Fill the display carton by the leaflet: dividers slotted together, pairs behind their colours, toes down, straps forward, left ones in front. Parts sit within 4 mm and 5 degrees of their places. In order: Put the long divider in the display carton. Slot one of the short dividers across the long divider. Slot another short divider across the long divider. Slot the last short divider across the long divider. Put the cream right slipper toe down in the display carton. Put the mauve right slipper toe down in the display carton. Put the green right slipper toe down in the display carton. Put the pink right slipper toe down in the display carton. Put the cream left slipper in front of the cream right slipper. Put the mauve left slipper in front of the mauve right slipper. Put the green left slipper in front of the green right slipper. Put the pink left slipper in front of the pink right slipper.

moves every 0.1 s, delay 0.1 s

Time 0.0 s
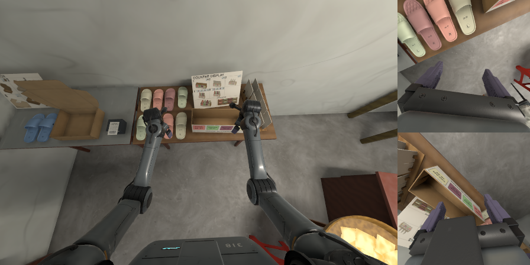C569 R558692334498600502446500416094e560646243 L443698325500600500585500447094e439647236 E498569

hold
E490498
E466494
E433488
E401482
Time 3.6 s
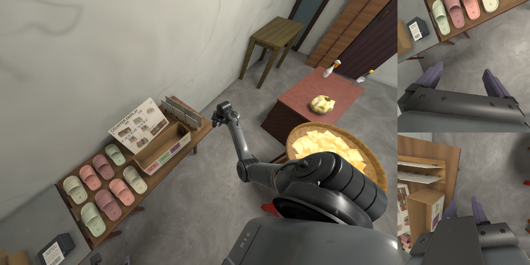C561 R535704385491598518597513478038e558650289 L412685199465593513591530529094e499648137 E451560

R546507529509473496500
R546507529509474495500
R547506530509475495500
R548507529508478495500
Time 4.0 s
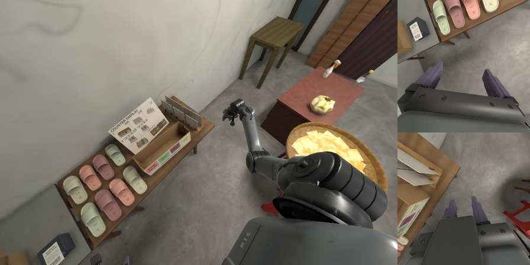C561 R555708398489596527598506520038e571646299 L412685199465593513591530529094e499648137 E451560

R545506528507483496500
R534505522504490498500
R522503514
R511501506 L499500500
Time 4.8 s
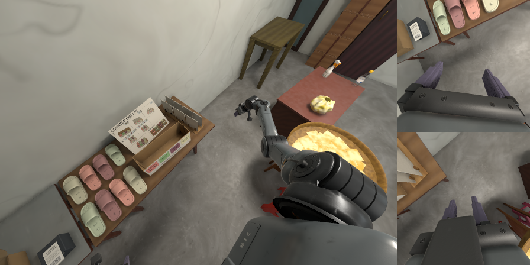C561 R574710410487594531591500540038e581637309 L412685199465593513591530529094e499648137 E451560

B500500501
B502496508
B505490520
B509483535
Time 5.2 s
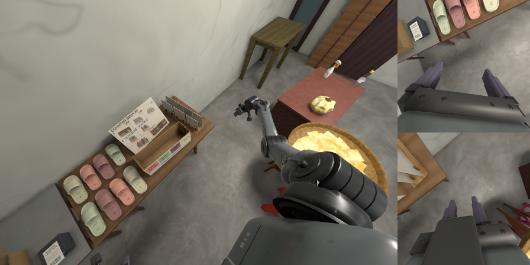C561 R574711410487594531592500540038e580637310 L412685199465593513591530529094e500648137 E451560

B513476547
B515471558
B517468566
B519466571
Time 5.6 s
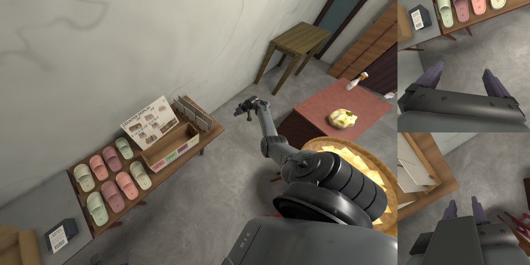C561 R574710410487594532592499540038e579637312 L412685199465593513591530529094e502648138 E451560

B520465572
B519466570
B518469564
B516472557
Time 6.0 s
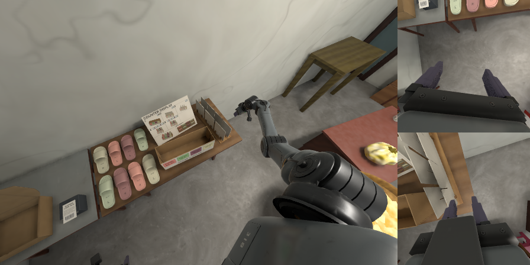C561 R574710410487594531592499540038e579637312 L412685199465593513591530529094e501648138 E451560

B512477547
B508483535
B505490521
hold
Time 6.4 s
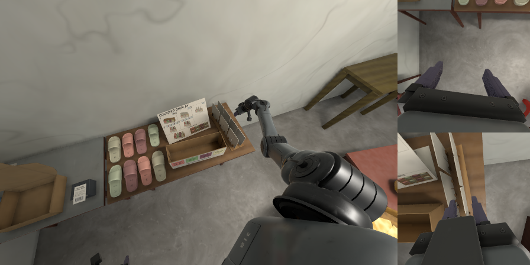C561 R574710410487594531592499540038e581637309 L412685199465593513591530529094e499648137 E451560

hold
hold
hold
hold
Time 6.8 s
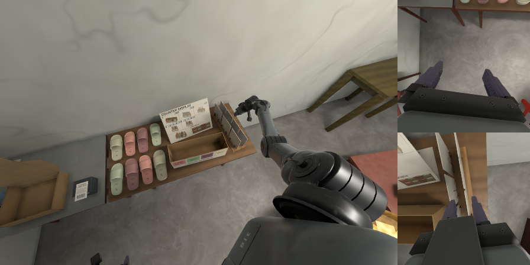C561 R574710410487594531592499540038e581637309 L412685199465593513591530529094e499648137 E451560

hold
hold
R500503500e500503500 L500503500e500503500
R500510500e500510500 L500510500e500510500
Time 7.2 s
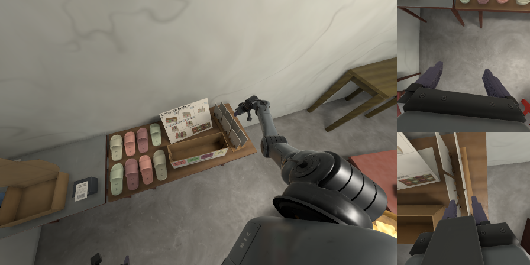C561 R574710410487594531592500540038e581637309 L412685199465593513591530529094e499648137 E451560

R500519500e500517500 L500519500e501517501
R500524500e500520501 L500524500e503521503
R500524500e500520501 L500524500e504521504
R500522500e500520500 L500522500e502520502
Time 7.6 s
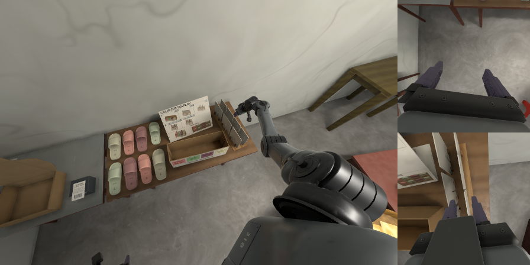C561 R574712410487594531592500540038e581637309 L412686199465593513591530529094e500648138 E451560

R500516500e500520499 L500516500e497519497
R500508500e500516499 L500508499e494514494
Le496506496
hold
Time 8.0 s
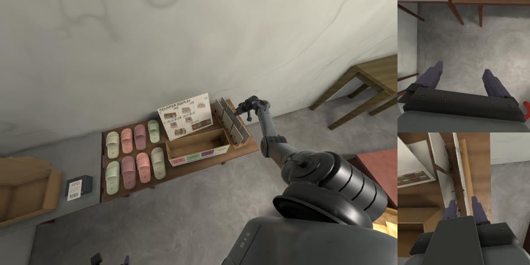C561 R574710410487594531592500540038e581637309 L412684199465593513591530529094e499648137 E451560

L500500501
hold
R500501500
R500508500
R501518501501500499500
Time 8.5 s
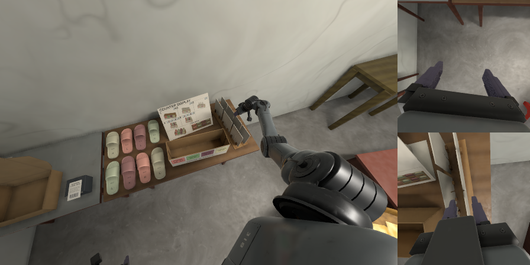C561 R574711410487594532592499540038e581637309 L412685199465593513591530529094e499648137 E451560

R501523500
R501522499500500499500
R500519500
R500517501
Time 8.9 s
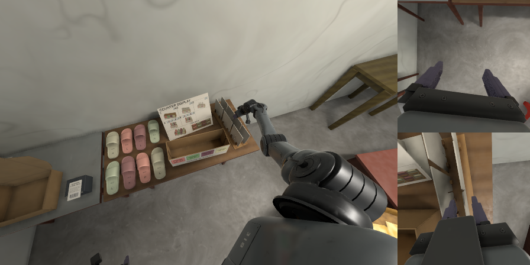C561 R574720410488594532591498540038e580635312 L412685199465593513591530529094e499648137 E451560

R500511500
R500504500
hold
hold
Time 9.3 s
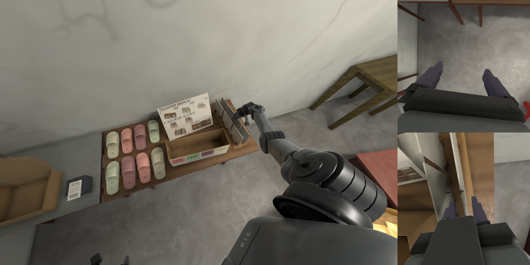C561 R574724410488594532592498540038e579634313 L412685199465593513591530529094e499648137 E451560

hold
R500500500500500500462
hold
R500500500
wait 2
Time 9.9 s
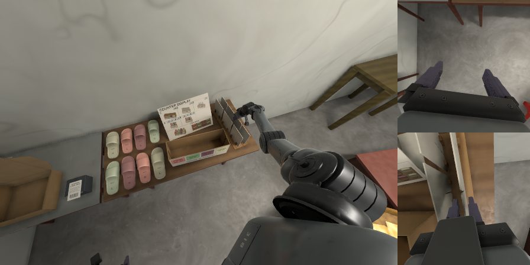C561 R574724410488594532592498540010e579634313 L412685199465593513591530529094e499648137 E451560

hold
R500499500
R500491500
R499479500
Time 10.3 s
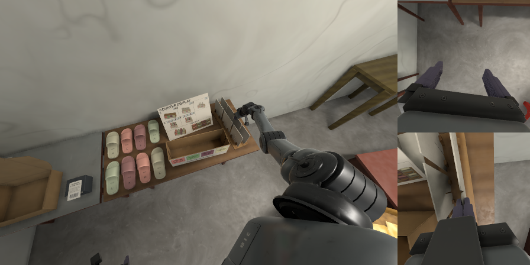C561 R574723410488594532591498540006e580635312 L412685199465593513591530529094e499648137 E451560

R500470500
R500465500
R501455501
R500446500
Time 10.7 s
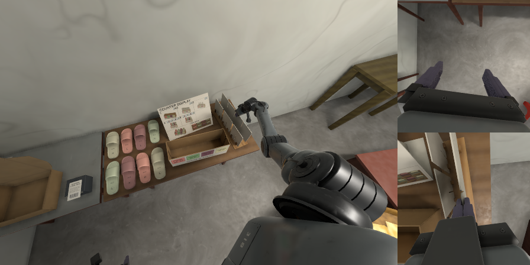C561 R574709410488594532592498540006e582638308 L412685199465593513591530529094e499648137 E451560

R500443501
R499444501
R500455500
R500470500
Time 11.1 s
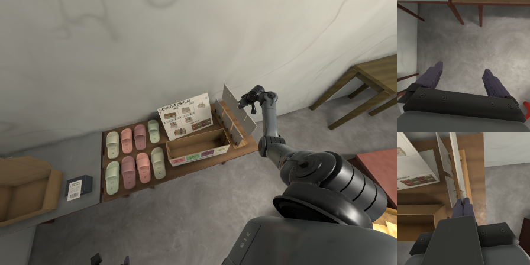C561 R574685410488594533592498540006e576638310 L412685199465593513591530529094e499648137 E451560

R500484500
hold
hold
hold
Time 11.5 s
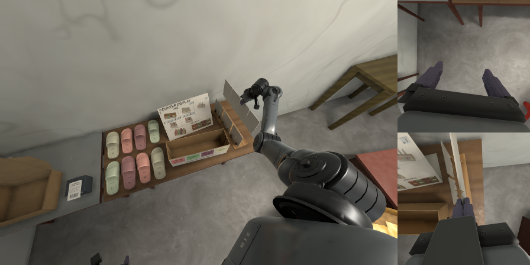C561 R574679410488594532592498540006e574637312 L412685199465593513591530529094e499648137 E451560

hold
B497502500
B488507500
B476514499
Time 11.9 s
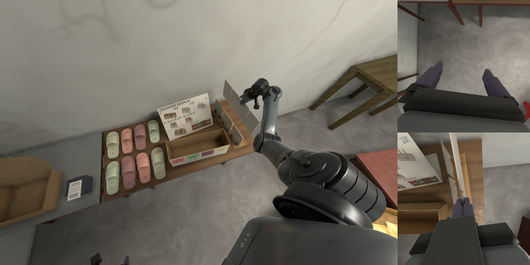C561 R574679411488594532592498540006e574637312 L412685200465593513591530529094e499648136 E451560

B469518499
B472516499
R499499501 B484509500
hold
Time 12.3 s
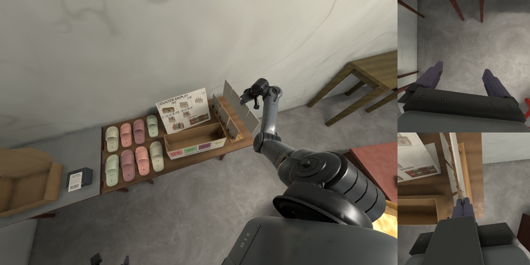C561 R575680410488594532592498540006e574637312 L412685199465593513591530529094e499648137 E451560

hold
hold
hold
hold
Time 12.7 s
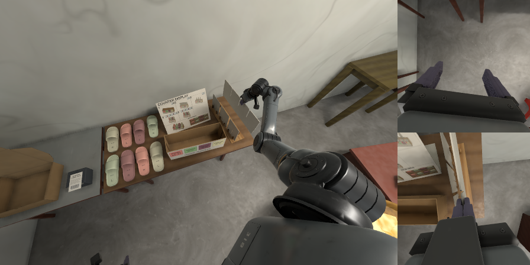C561 R574679410488594532591498540006e574637312 L412685199465593513591530529094e499648137 E451560

hold
hold
Re492503497
Re485506495
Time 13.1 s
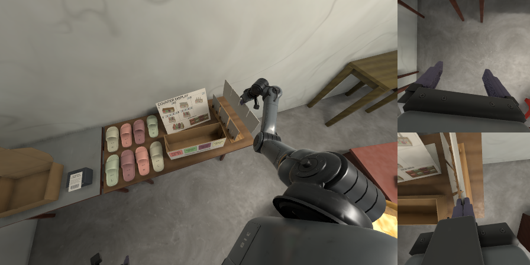C561 R575679410488594532591498540006e572637311 L412685199465593513591530529094e499648137 E451560

Re484507494
Re486506494
Re488506494
hold
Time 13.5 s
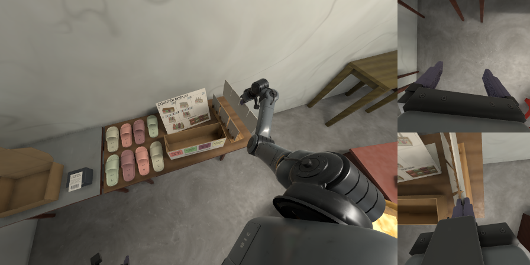C561 R574679410488594532591498540006e566640309 L412685199465593513591530529094e499648137 E451560

Re495502497
hold
hold
hold
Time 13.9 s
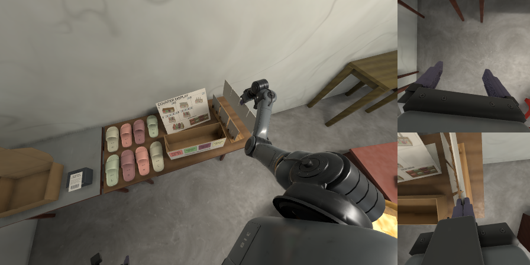C561 R574679410488594532592498540006e565640308 L412685199465593513591530529094e499648137 E451560

hold
R488497493500496499500
R474495485500491498500
R459495477499484497500
R450495472498478497500
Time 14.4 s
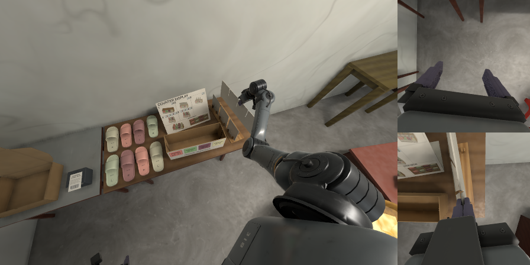C561 R567678406487594531587496549006e557643305 L412685199465593513591530529094e499648137 E451560

R446497470497474497500
R446499470496471497500
R449501471497470498500
R451501473497469500500
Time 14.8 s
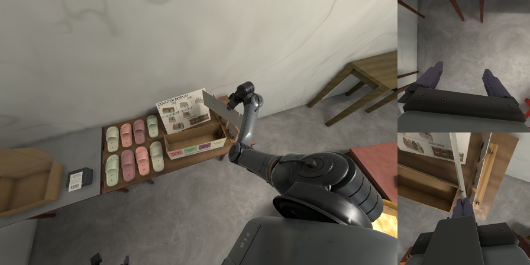C561 R544676393481596521561495579006e539642300 L412685199465593513591530529094e499648137 E451560

R453502474497469501500e464491493
R454501475497470502500e467490493
R456503475497470503500e470489493
R456504475498470504500e475491491
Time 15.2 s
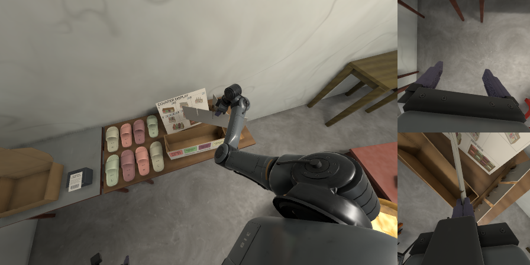C561 R523677381473596506518499598006e525638297 L412685199465593513591530529094e499648137 E451560

R455507475498472505500e479493489
R455510475499475506500e483496488
R464510480499483505500e491501487
R476509486499491503500e496503489
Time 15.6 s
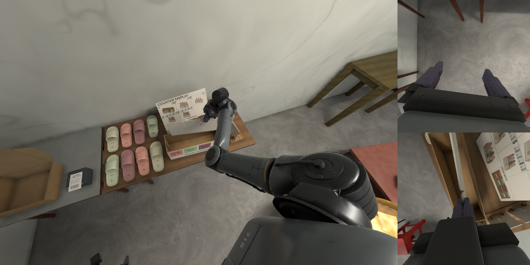C561 R504681370466594492478501598006e518636292 L412685199465593513591530529094e499648137 E451560

R489505493e498501494
R496501498
hold
hold
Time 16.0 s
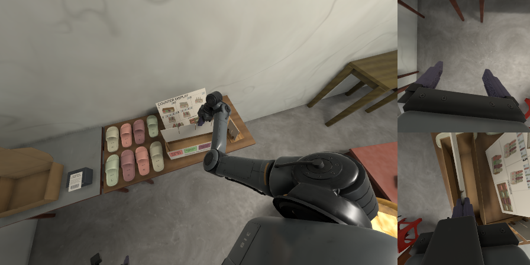C561 R499682368465593489473501596006e517637290 L412685199465593513591530529094e499648137 E451560

hold
R501504501
R502507502
R502507501501500501500
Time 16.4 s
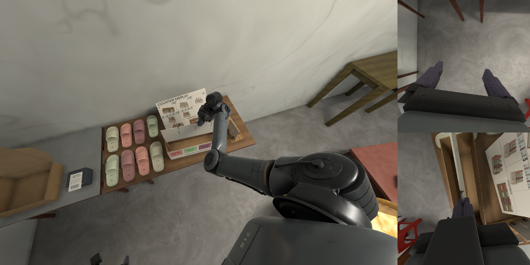C561 R499684368465593489473501596006e518637291 L412685199465593513591530529094e499648137 E451560

R502505501
R503503501500500501500
R504502501
R504504501499500502500
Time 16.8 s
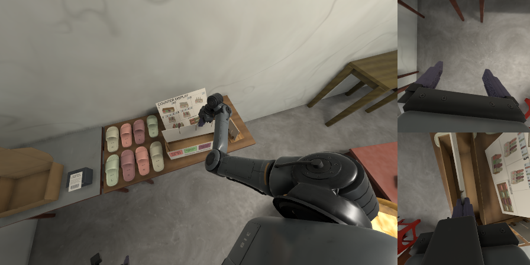C561 R501686368464593490473500596006e519638291 L412685199465593513591530529094e499648137 E451560

R503507501499500503500
R503511501499500505500
R503515501498500506500
R502517500498500506500
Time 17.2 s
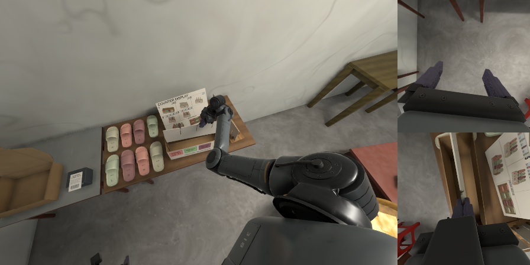C561 R502691369457590487473501596006e521638292 L412685199465593513591530529094e499648137 E451560

R501516500499500505500
R499513499
R498509499500500500500
R497507500500500498500
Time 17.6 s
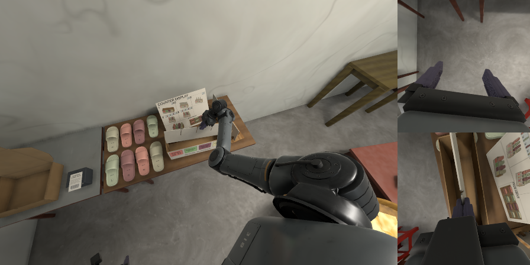C561 R502696368454588486473501596006e524639293 L412685199465593513591530529094e499648137 E451560

R497506500501500497500
R497510499502500496500
R496516499502501496500
R495522499501500495500
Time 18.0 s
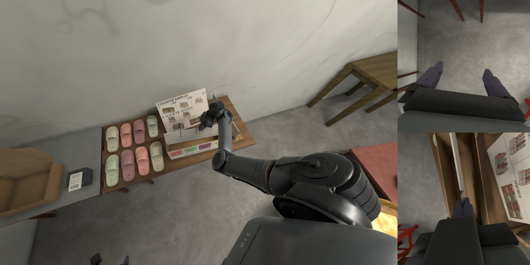C561 R500701368459590488474500596006e529643291 L412685199465593513591530529094e499648137 E451560

R495527499502500494500
R496533499502500494500
R498538499501500496500
R499536500
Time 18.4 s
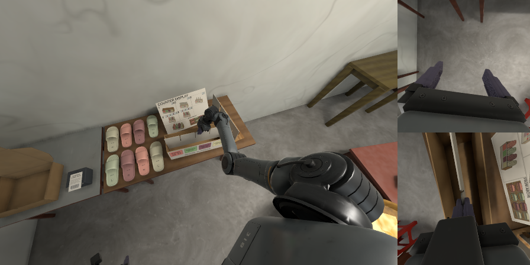C561 R498715368467594490473501596006e540646293 L412685199465593513591530529094e499648137 E451560

R499530500
R499522500501500500500
R500514500
R500506500
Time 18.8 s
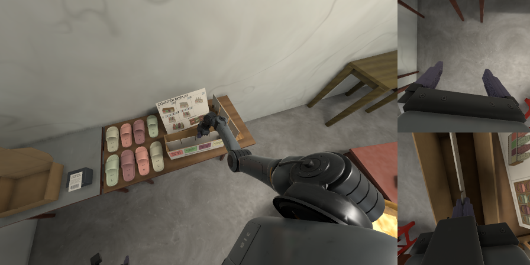C561 R498726368467594490473501596006e545646296 L412685199465593513591530529094e499648137 E451560

hold
hold
R500501500500500500532
hold
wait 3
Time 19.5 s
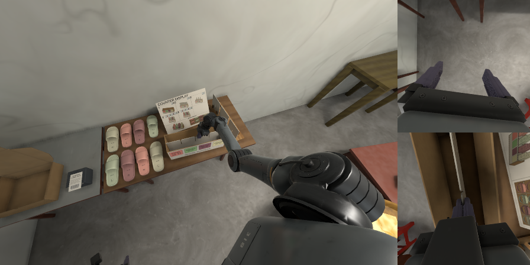C561 R498726368467594490473500596020e545646296 L412685199465593513591530529094e499648137 E451560

hold
hold
hold
R500492500
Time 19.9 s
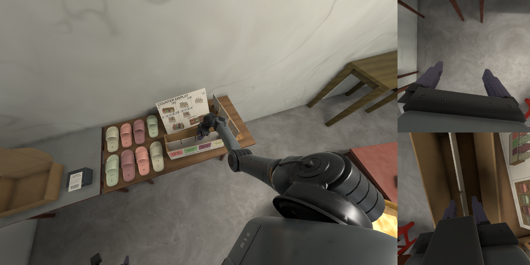C561 R498726368467594490473500596038e545646296 L412685199465593513591530529094e499648137 E451560

R500480500
R503473501500505499500
R509473502499513497500
R517480504499520496500
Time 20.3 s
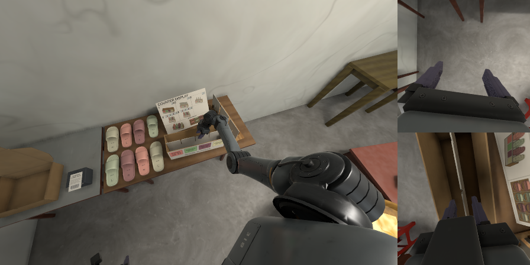C561 R499717368467594493479500598038e542647291 L412685199465593513591530529094e499648137 E451560

R525490507500525495500
R533498508501529495500
R537501509501530496500
R540500509502530498500
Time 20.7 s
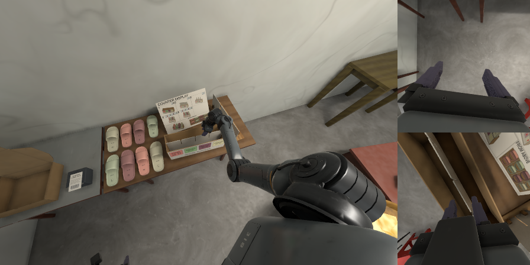C561 R511713371474596505518500598038e546651283 L412685199465593513591530529094e499648137 E451560

R544498511502530499500
R548496511502530499500
R552493512503530500500
R556490513503529501500
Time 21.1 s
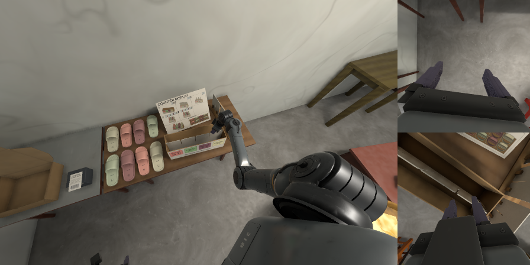C561 R531712376480596518560497580038e552654277 L412685199465593513591530529094e499648137 E451560

R560489513503527502500
R561490513503524503500
R560494512503520503500
R550501511502514502500
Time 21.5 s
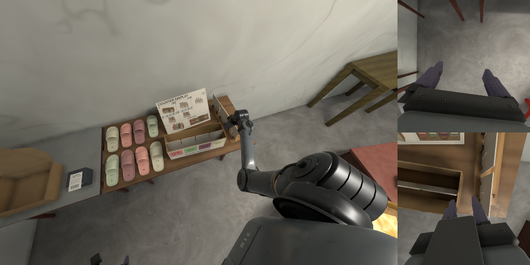C561 R557708381486595529586498550038e555654277 L412685199465593513591530529094e499648137 E451560

R534508507501508500500
R518509503
R507505501500501500500
hold
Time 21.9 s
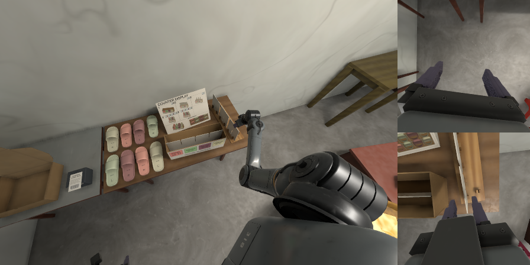C561 R571710384488594532591498541038e557653280 L412685199465593513591530529094e499648137 E451560

hold
hold
hold
R500510500
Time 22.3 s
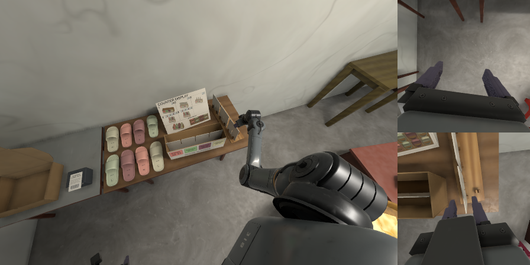C561 R571710384488594532591498540038e557653280 L412685199465593513591530529094e499648137 E451560

R500520500
R500523500501501499500
R500521500
R500520500500500500500
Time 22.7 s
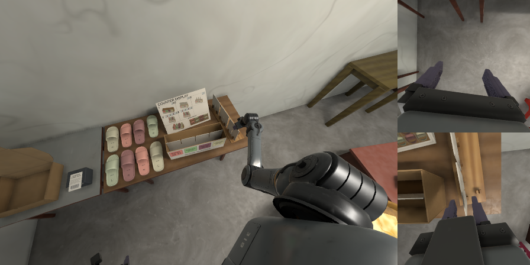C561 R571720384489594533592497540038e560654279 L412685199465593513591530529094e499648137 E451560

R500517500
R500509501
R500503500
R500500500
